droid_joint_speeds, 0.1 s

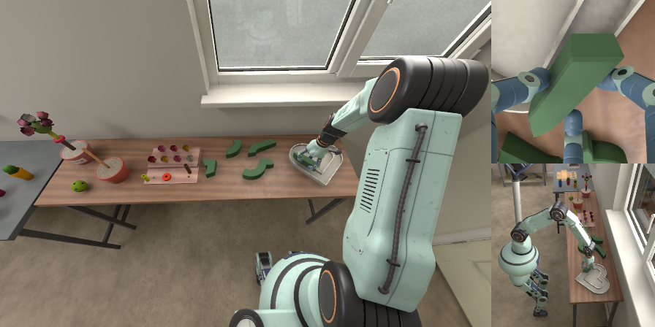R joints 16 40 101 15 34 -165, 479 -112 77, 2 11 -99, -73 68 6, 43, tips 0 -30 147, 25 15 147, -25 15 146. Torso joints 286. Base. Camera 41 208 763, 53 -1 -84, -3 -100 0

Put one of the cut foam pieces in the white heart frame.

[0.00, 0.06, 0.02, 0.10, -0.07, -0.11, 0.72, 0.000, 0.000, 0.000, 0.000, 0.000, 0.000, 0.000, 0.000, 0.000, 0.000, 0.000, 0.000, 0.00]
